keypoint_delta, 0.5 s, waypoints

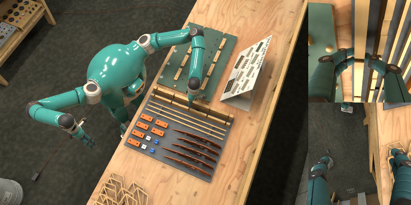R -470 1445 528, 5 100 -1, 84 -5 -55, 126, tips 0 -75 146, 12 74 147, -12 74 147. L 147 1617 823, 1 100 3, -43 3 -90, 12, tips 0 15 144, 12 -15 146, -12 -15 146. Base. Camera 1681, -5 89 45, 100 6 0

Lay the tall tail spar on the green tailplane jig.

R500500500 L507465516505500512497501488t500478489i500519492m500519492 B500500500
